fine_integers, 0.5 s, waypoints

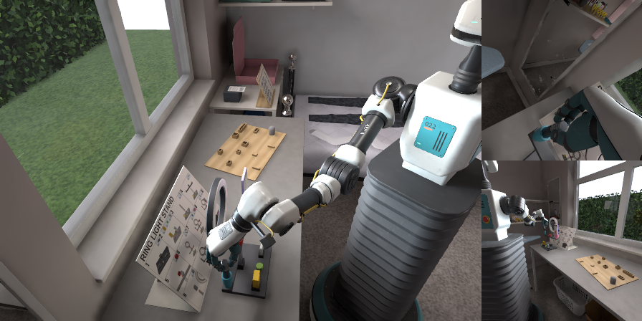R 712 -195 271, 1 0 -100, 93 -36 1, 12, tips 16 32 125, 22 58 126, 2 59 126, -10 40 66, -22 39 59. Base. Camera 956 207 1002, -48 -61 -63, -76 65 -4
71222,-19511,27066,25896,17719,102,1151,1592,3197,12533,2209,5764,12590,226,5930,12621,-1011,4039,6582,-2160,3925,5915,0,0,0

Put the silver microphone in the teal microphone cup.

71228,-19550,27952,25899,17722,93,4781,1547,1388,12424,2317,7937,12463,349,7930,12494,-1022,4049,6522,-2134,3925,5921,6,6,2
